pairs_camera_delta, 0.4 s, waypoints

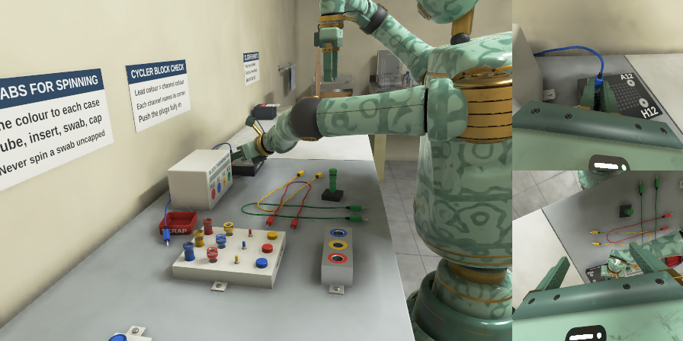R 208 -266 1012, 5 95 32, -32 32 -89, 110. L -71 -47 1198, -71 23 67, 61 -28 74, 12. Base. Camera 397, -5 -95 -32

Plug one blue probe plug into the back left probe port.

R: position x=-1 y=+0 z=+0 | L: position x=+0 y=+8 z=+3 rotation rx=-0.3 ry=+0.1 rz=-0.3 grip=-12 | base forward=+0 left=+0 turn_left=+0.0
